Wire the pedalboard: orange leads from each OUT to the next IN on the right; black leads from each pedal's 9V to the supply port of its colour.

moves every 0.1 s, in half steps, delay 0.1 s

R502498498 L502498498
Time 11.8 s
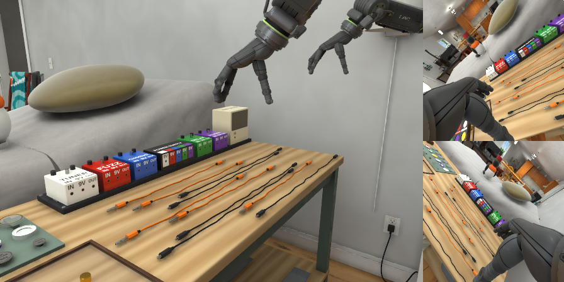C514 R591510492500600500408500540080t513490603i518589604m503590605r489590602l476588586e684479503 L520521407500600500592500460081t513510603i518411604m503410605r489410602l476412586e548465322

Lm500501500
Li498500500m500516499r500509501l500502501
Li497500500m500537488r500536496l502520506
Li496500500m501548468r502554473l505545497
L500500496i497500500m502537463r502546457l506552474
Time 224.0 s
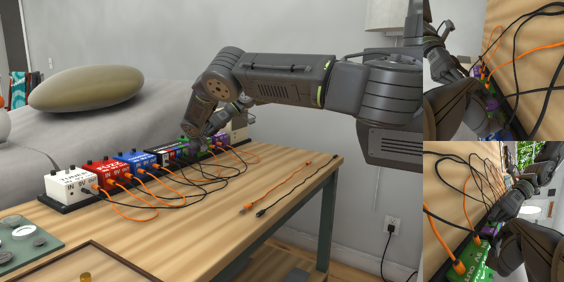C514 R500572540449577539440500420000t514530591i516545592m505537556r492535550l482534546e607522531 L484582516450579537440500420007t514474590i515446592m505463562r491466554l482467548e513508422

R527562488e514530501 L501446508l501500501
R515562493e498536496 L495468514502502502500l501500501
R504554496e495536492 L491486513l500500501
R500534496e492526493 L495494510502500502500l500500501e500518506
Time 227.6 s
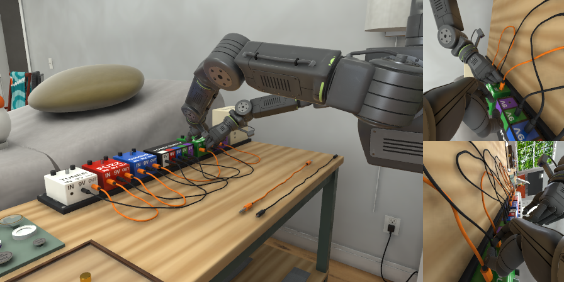C514 R500586541451579536440500420000t517530590i516546591m505537554r492536549l482534545e602531527 L485571519448576539440500420007t514474590i515446592m505463562r491466556l482467550e514503422

R508498499
R510498495
R511498493
hold
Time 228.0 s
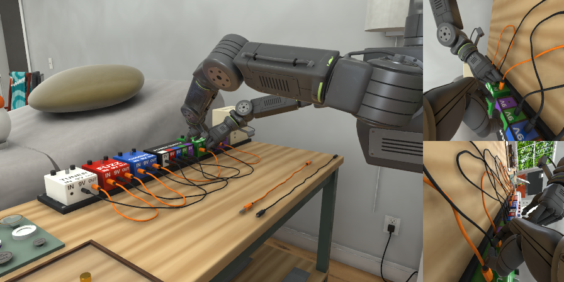C514 R500586541451579537440500420000t516530591i516546592m505537554r492536549l482534545e604530528 L484572519448576539440500420007t514474590i515446592m505463562r491466556l482467550e514503422

R506496494t500504498i501496498
Rm500500501r500500501
Rl501500501
Ri501495498
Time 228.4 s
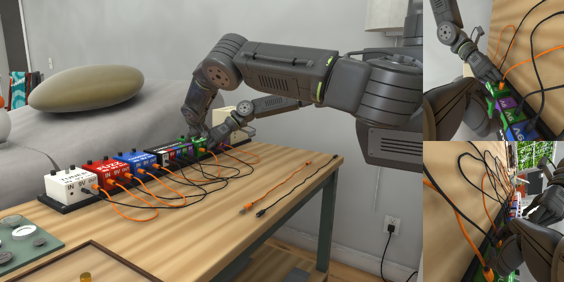C514 R501586541451579537440500420000t514531591i516546592m505537555r492536549l482534545e605530528 L484572519448576539440500420007t514474590i515446592m505463562r491466556l482467550e514503422

Rm500500501
Rt501502499i500498499m500499502r500499501l500500501 L502498496
R504496496t500498499i499504499m500499504r500498503l500500501
R506494494t500495500i499508499m500499506r500499503l501498503 L504496494
R506490494t500495500i499508499m500500505r500500502l501498503 L504494494502500500500
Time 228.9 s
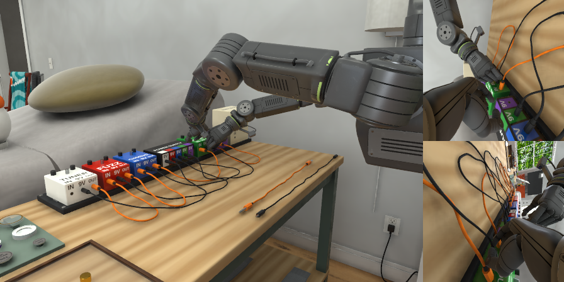C514 R501586541451579537440500420000t514530591i516546592m505536557r492535551l482534546e605530528 L484571519448576539440500420007t514474590i515446592m505463562r491466556l482467550e514503422

R504480494m500501503r500500502 L505496492510500505500
R504470496500502500500e504478504 L503498490519500508500
R508460497500510500500m500500501r500500502l500500501e505460510 L503498484525492510500
R512456495502518500500r500500502 L504496478527482508500
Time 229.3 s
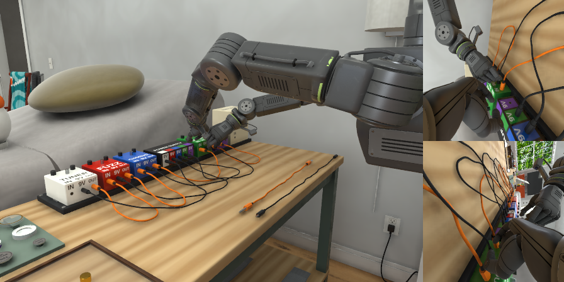C514 R502584540451579537440500420007t514526590i515554591m505537562r492534553l483532549e606528529 L485571519447575541440501420007t514474590i515446592m505463562r491466556l482467550e512503419

R517458493502530500500i500499500 L506494474524468506500
R521464494502540500500l500501501 L506494472518460501500
R520472496500542500500 L504496472512458497500
R522478496500540500500e479394480 L502498474506460494500
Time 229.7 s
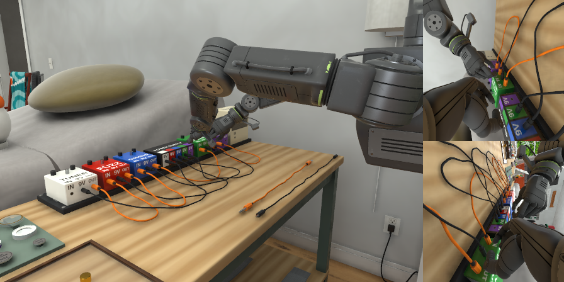C514 R503577540455578543431501427007t514525591i515554591m506536563r492534555l482532549e608516531 L485570516440566544449511415007t514474590i515446592m505463562r491466556l482467550e508505412

R525484494498538498500e491436487 L500498472504462494500e502490500
R529486494498540500500e515492507 L501498468503460492500e500496498
R530486496500546500500 L503500462501456492500e497500492
R532486501502548502500 L501500456497454490500e495506492
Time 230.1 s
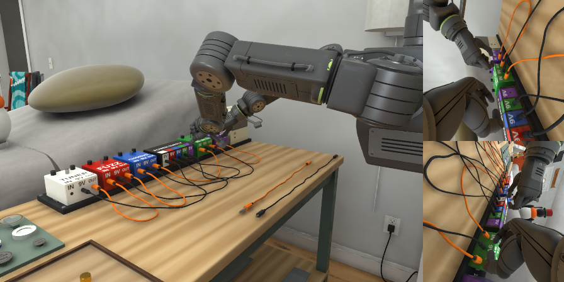C514 R508574540468579553415501447007t514525591i515553591m506536563r492534556l482533550e607503530 L485570511432567531473516405007t514474590i515446592m505463562r491466556l482467550e508503412

R534486503504550502500 L500502450495452490500e493508487
R538490503504550502500 L498502446493452487500e494510494
R540494501502548502500 L499504442493452489500
R542498503502548502500 L499504438491452489500
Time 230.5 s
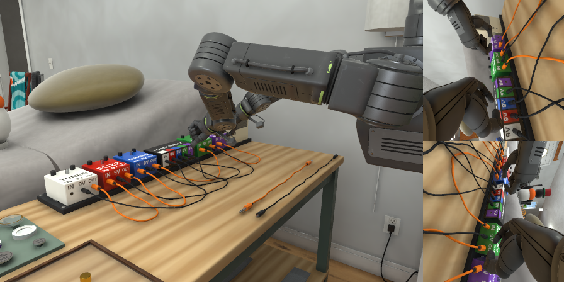C514 R514572541483578560404501472007t514525591i515553591m506536563r492534556l482533550e611507532 L485571503431571511500515401007t514474590i515446592m505463562r491466556l482467550e507504410

R546500504502548500500 L497506436491452489500
R550504504502548500500 L497508432491452489500
R552506502502548500500 L496510427491452491500
R556508502502546500500e496504500 L496510421490452493500e500492496
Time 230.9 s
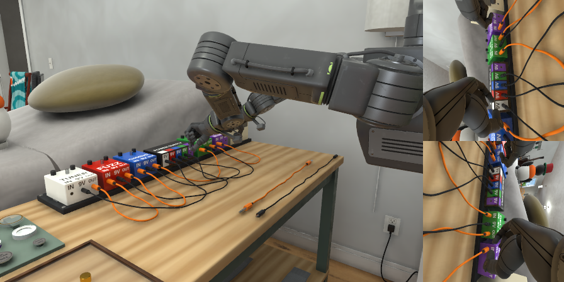C514 R521572541499577563400500499007t514525591i515553591m506536563r492534556l482533550e613509533 L484572492435576489527510404007t514474590i515446592m505463562r491466556l482467550e506503409

R560510503502546500500e494496498 L496512417490452493500e502488500
R566514505502548498500 L497514411490452495500e500488496
R566514505502548498500 L497516409492454495500e497494490
R564516505502544498500e494496498 L497516413494456498500e499490492
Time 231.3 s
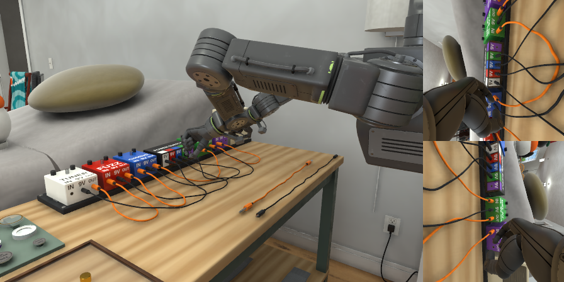C514 R531574542516577562403500525007t514525591i515553591m506536563r492534556l482533550e613509533 L484574478444577469552503415007t514474590i515446592m505463562r491466556l482467550e506501407

R556514504502538500500e492488495 L496514421496462498500e502482496
R546512502500528500500e490482495 L497510438498470498500e506478502
R532508501500520500500e490486495 L497508456498480500500e506484504
R518504499 Le504492504
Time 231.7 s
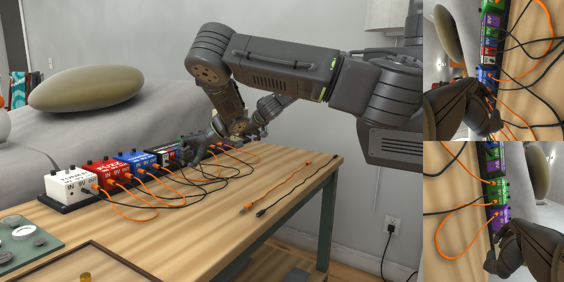C514 R541577543529577557411499546007t514525591i515553591m506536563r492534556l482533550e612508533 L483577464454577456569500428007t514474590i515446592m505463562r491466556l482467550e506499406

hold
L500498496500498500500
hold
hold
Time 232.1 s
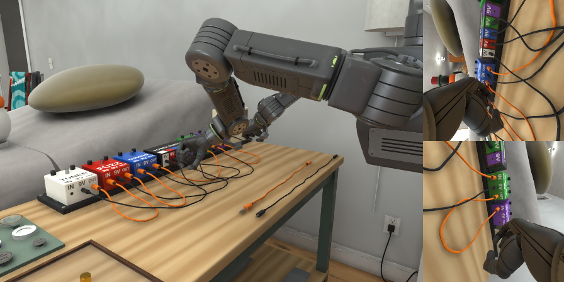C514 R544577543532577556414499550007t514525591i515553591m506536563r492534556l482533550e612507533 L483578462456577453573500432007t514474590i515446592m505463562r491466556l482467550e506498406

hold
B495499500
B483496500
R504496498 B469493501
B456490501
